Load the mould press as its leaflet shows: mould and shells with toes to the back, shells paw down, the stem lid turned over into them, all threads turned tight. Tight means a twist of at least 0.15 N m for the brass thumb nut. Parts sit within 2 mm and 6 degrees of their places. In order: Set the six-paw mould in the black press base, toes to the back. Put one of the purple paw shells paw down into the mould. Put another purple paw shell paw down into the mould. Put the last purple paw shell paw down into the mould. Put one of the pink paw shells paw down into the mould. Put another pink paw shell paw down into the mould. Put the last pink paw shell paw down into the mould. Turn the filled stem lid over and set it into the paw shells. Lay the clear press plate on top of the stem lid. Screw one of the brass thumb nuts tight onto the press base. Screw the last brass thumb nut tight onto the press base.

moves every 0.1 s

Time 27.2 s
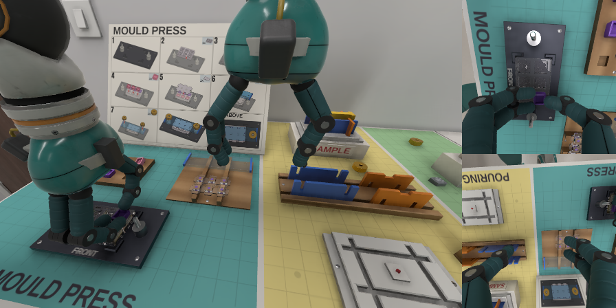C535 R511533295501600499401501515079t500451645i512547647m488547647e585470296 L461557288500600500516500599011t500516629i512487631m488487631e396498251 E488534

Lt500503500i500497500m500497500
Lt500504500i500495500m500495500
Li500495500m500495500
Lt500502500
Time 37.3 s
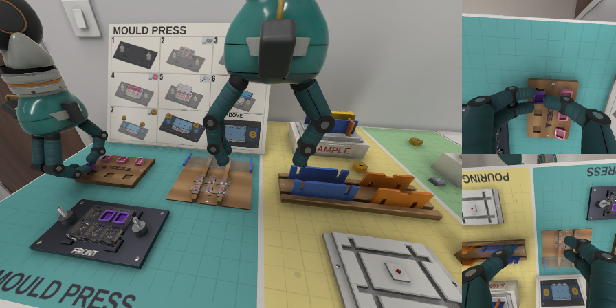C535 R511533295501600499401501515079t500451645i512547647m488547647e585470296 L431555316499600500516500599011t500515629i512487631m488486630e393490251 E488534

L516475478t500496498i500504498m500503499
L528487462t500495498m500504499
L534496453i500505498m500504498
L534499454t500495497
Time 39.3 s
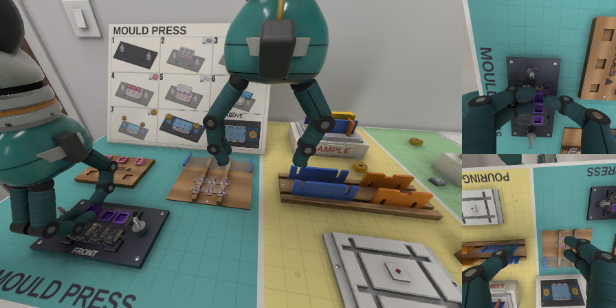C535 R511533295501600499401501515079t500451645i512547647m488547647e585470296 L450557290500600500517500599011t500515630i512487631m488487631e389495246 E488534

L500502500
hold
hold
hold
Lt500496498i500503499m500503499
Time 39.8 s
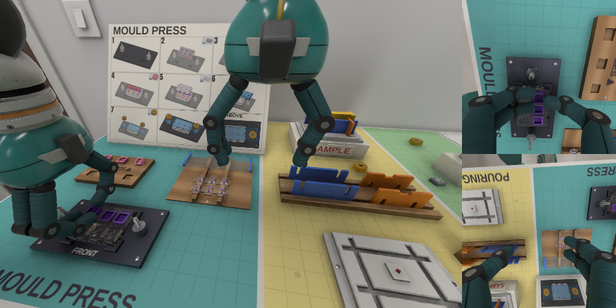C535 R511533295501600499401501515079t500451645i512547647m488547647e585470296 L450557290500600500517500599011t500515630i512487631m488487631e389495246 E488534

Lt500499499i500501499m500501499
Lt500501500i500499500m500499500
Lt500503500i500498500m500498500
Lt500504500i500496500m500496500
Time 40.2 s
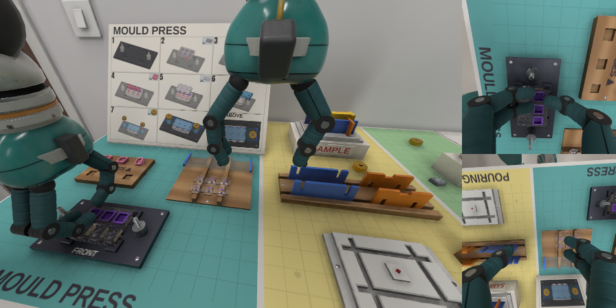C535 R511533295501600499401501515079t500451645i512547647m488547647e585470296 L450557290500600500517500599014t500516630i512485631m488485631e389495246 E488534

Lt500505500i500495500m500495500
Lt500503500
hold
hold
hold
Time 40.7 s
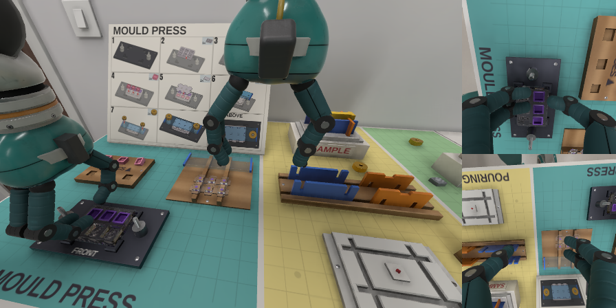C535 R511533295501600499401501515079t500451645i512547647m488547647e585470296 L450557290500600500517500599022t500520629i512481631m488481631e389495246 E488534

L500498500
L501488501
L501478505t500501500
L501479523
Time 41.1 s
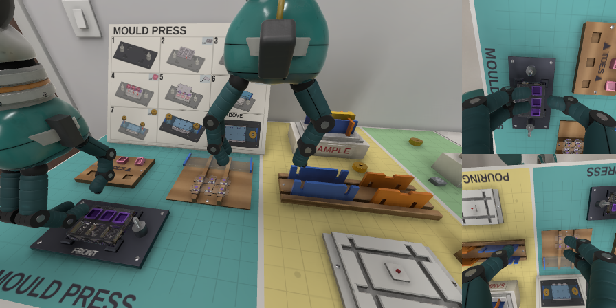C535 R511533295501600500401501515079t500451645i512547647m488547647e585470296 L450551292500600500517500599022t500520629i512481631m488481631e389493247 E488534

L502486543
L504493555500499500500
L504498556
L503503550500500500500
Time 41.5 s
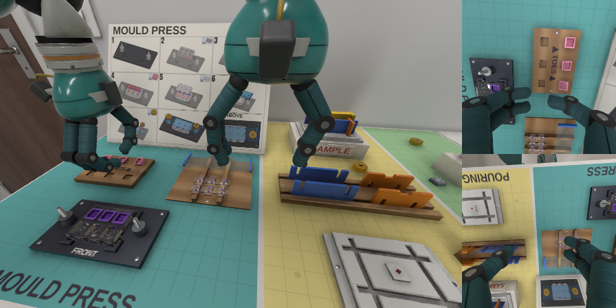C535 R511533295501600499401501515079t500451645i512547647m488547647e585470296 L451549314500600499516501599023t500521629i512481631m488481631e400490257 E488534

L503508542
L502514526501500500500
L500518511
L499513503
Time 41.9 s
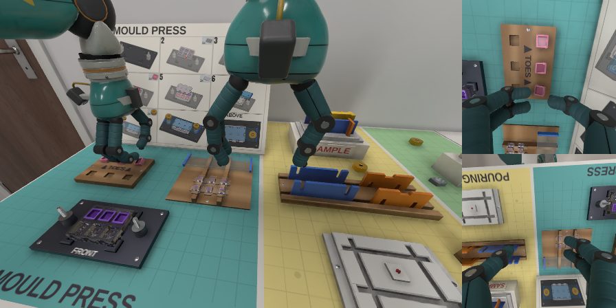C535 R511533295501600499401501515079t500451645i512547647m488547647e585470296 L452555324500600499516501599023t500521629i512481631m488481631e409491263 E488534

hold
hold
hold
L502503496
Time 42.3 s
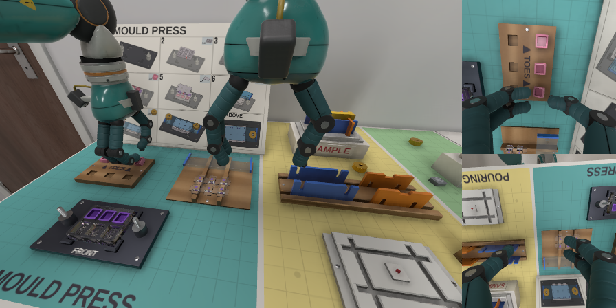C535 R511533295501600499401501515079t500451645i512547647m488547647e585470296 L452555324500600500516500599023t500521629i512481631m488481631e409491263 E488534

L503504493
L503505493
L503505494
L502505496
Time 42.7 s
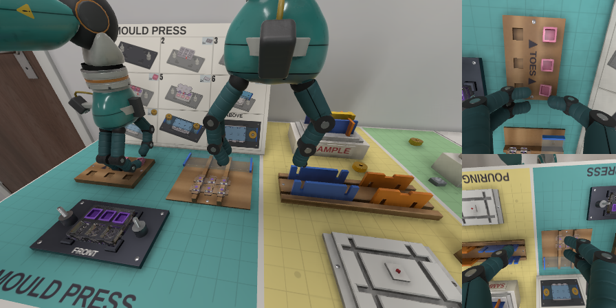C535 R511533295501600499401501515079t500451645i512547647m488547647e585470296 L453557321500600500516500599023t500521629i512481631m488481631e408493262 E488534

L500504499
hold
L501502501
L502501502
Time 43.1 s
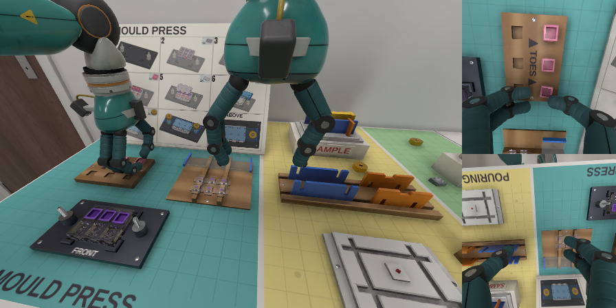C535 R511533295501600499401501515079t500451645i512547647m488547647e585470296 L454558321500600500516500599023t500521629i512481631m488481631e408493262 E488534

L502501502
L501501501
L500502500
L499502499
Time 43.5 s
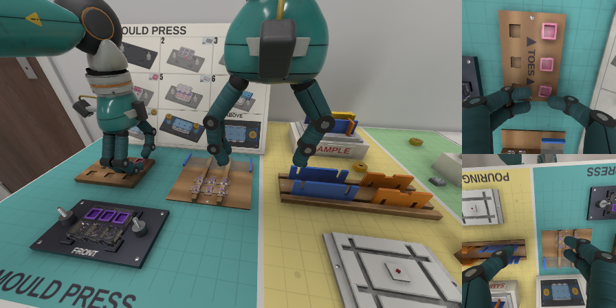C535 R511533295501600499401501515079t500451645i512547647m488547647e585470296 L454559322500600500516500599023t500521629i512481631m488481631e409493262 E488534

L499502499
hold
L500501499
hold
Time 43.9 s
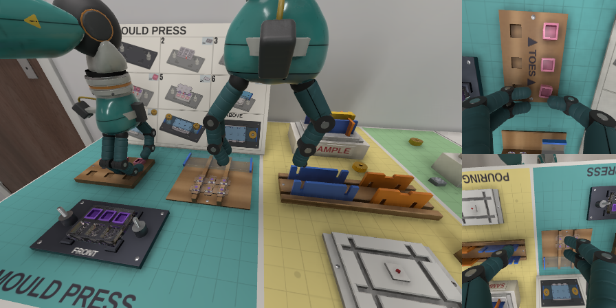C535 R511533295501600499401501515079t500451645i512547647m488547647e585470296 L454559321500600500516500599022t500521629i512481631m488481631e409494262 E488534

L499501500
L499499500
L499496501
L499493503
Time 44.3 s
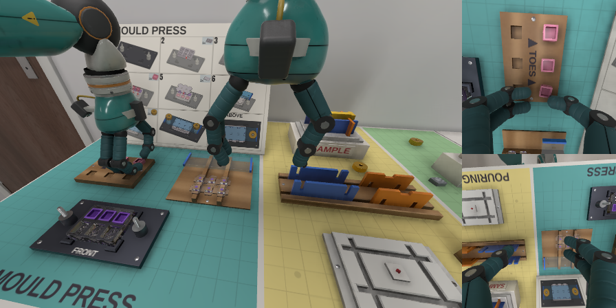C535 R511533295501600499401501515079t500451645i512547647m488547647e585470296 L453558321500600500516500599023t500521629i512481631m488481631e408493262 E488534

L498491504
L497492505
L496494506
L497497505
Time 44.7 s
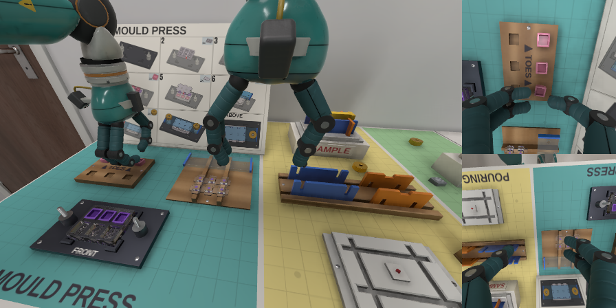C535 R511533295501600499401501515079t500451645i512547647m488547647e585470296 L452555324500600500516500599023t500521629i512481631m488481631e409491263 E488534

hold
hold
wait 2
L500506500500508500500
L499511500500514500500
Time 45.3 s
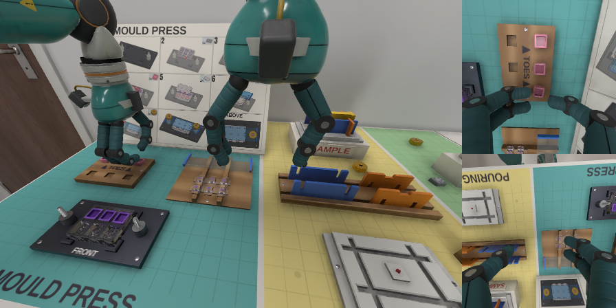C535 R511533295501600499401501515079t500451645i512547647m488547647e585470296 L452556324500600500520500598023t500521629i512481631m488481631e409491263 E488534

L499512499500510500500
L500510500t500495500i500505500m500504500
L500506500500501500500m500505500
Lt500495500i500505500m500505500
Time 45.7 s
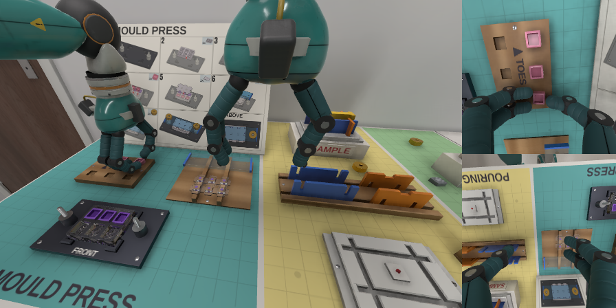C535 R511533295501600499401501515079t500451645i512547647m488547647e585470296 L452560324500600500529500596016t500517629i512484631m488484631e409493262 E488534

Lt500497500i500506500m500505500
Lt500497500i500506500m500505500
Lt500501499i500501499m500501499
Lt500499498i500501498m500501499
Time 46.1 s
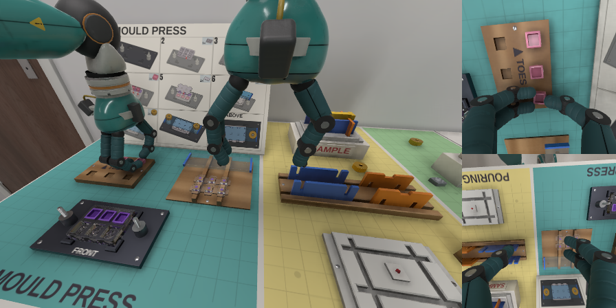C535 R511533295501600500401501515079t500451645i512547647m488547647e585470296 L452560324500600500529500596012t500516630i512488632m488487631e409493262 E488534

Lt500498498i500502498
L500500500t500497499i500503499m500502499
L500496500
L500490500t500496499m500503499
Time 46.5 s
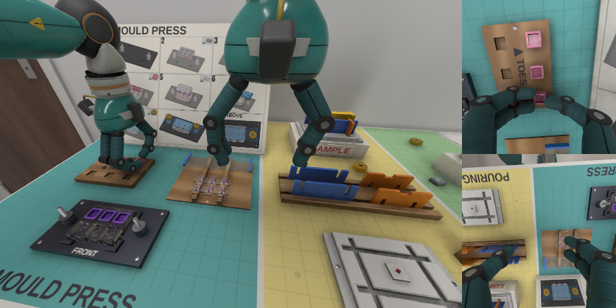C535 R511533295501600499401501515079t500451645i512547647m488547647e585470296 L452559324500600500529500596011t500516629i512488631m488487630e409493262 E488534

L500479499i500504498m500504499
L501471494t500495498i500505498
L505475476500498500500t500494497m500505498e484495491
L509485457500495500500
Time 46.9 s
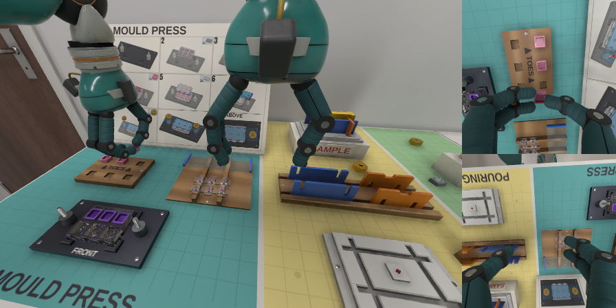C535 R511533295501600499401501515079t500451645i512547647m488547647e585470296 L453549319500600500528500596011t500516630i512488631m488488631e405489261 E488534

L511494446500494500500
L512499444499495500500
L512502444499495500500
L511503447499495500500
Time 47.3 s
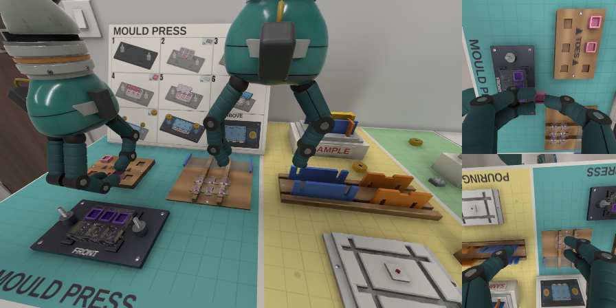C535 R511533295501600499401501515079t500451645i512547647m488547647e585470296 L458548296500600501520499598011t500516630i512488631m488488631e396492253 E488534

L509507458499496500500
L506512471499497500500
L503516485
L501517494
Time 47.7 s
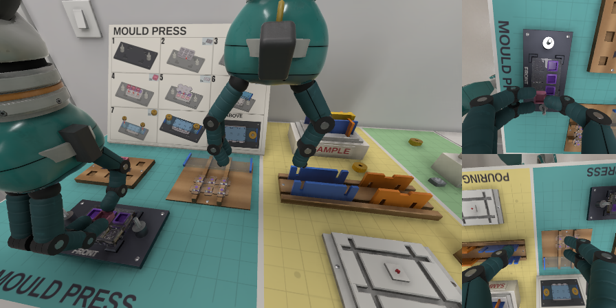C535 R511533295501600499401501515079t500451645i512547647m488547647e585470296 L460552282500600500516500599011t500516630i512488631m488488631e393496249 E488534

L500512498
L500504500
hold
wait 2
L501501500
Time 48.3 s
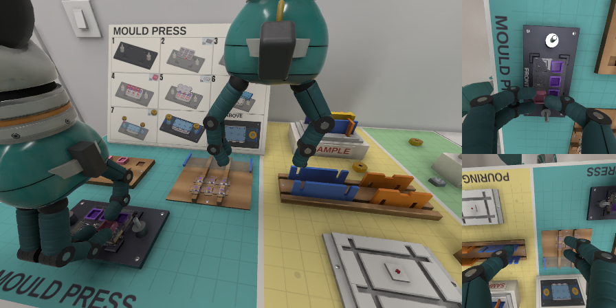C535 R511533295501600499401501515079t500451645i512547647m488547647e585470296 L460555282500600500516500599011t500516630i512488631m488488631e393498248 E488534

L501502500
L500504500
L500504500
L500503500
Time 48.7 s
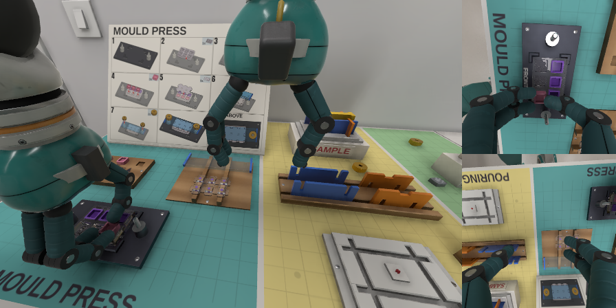C535 R511533295501600499401501515079t500451645i512547647m488547647e585470296 L461556282500600500516500599011t500516630i512488631m488488631e394498248 E488534

L500503500
hold
hold
hold
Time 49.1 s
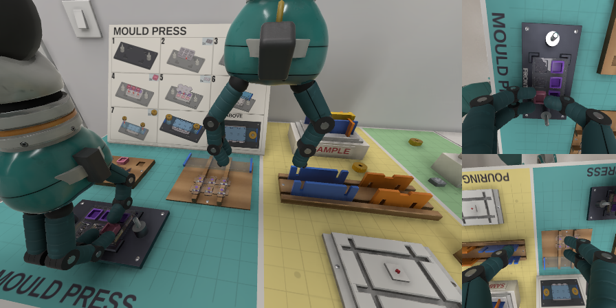C535 R511533295501600499401501515079t500451645i512547647m488547647e585470296 L461557282500600500516500599011t500515630i512488631m488488631e394499248 E488534

L500501499
hold
L500501500
L500502500
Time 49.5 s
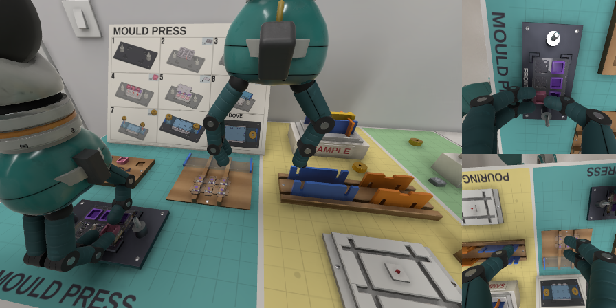C535 R511533295501600499401501515079t500451645i512547647m488547647e585470296 L460557282500600500516500599011t500515630i512488632m488488631e394499248 E488534

L500502500
hold
hold
Lt500497499i500503499m500502499
Lt500500499i500501500m500501500
